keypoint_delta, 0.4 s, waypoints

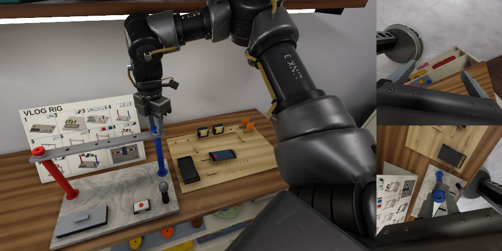R -108 361 440, 0 100 0, 82 0 -58, 27. L -511 384 -103, 0 100 0, -91 0 42, 110. Base. Head -38 38. Camera 619, 0 62 78, 100 0 0

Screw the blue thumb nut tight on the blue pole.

R500501500488500510511500491 L500500500 B500500499
